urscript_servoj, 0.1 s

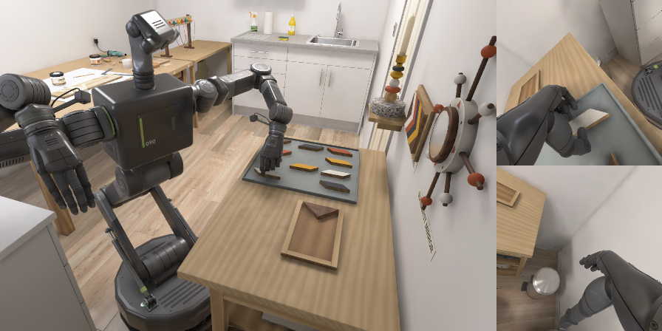R joints 126 88 -73 132 -84 97 -136, 332 -340 258, 0 0 -100, 100 0 0, 96, tips 15 -12 123, 21 106 124, 4 106 125, -13 107 122, -28 104 102. L joints 61 96 -66 130 109 -48 -40, 322 298 28, 0 0 -100, -44 90 0, 21, tips 16 -22 106, 17 -72 108, 6 -44 74, -9 -40 66, -21 -39 59. Torso joints 213. Base. Camera 964 -464 663, -59 61 -53, 71 71 2
servoj([2.1949, 1.5425, -1.2776, 2.3094, -1.4715, 1.6859, -2.3702]) # right
rq_move(0) # right
set_thumb([0.015, -0.012, 0.123]) # right
set_index([0.021, 0.106, 0.124]) # right
set_middle([0.004, 0.106, 0.125]) # right
set_ring([-0.013, 0.107, 0.122]) # right
set_little([-0.028, 0.104, 0.102]) # right
servoj([1.0710, 1.6784, -1.1576, 2.2628, 1.8969, -0.8367, -0.7033]) # left
rq_move(199) # left
set_thumb([0.016, -0.022, 0.106]) # left
set_index([0.017, -0.072, 0.108]) # left
set_middle([0.006, -0.044, 0.074]) # left
set_ring([-0.009, -0.040, 0.066]) # left
set_little([-0.021, -0.039, 0.059]) # left
set_torso([0.213])
set_base([0.000, 0.000, 0.0000])

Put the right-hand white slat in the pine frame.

servoj([1.0439, 1.6693, -1.1829, 2.2574, 1.8677, -0.7952, -0.7139]) # left
set_index([0.017, -0.072, 0.107]) # left
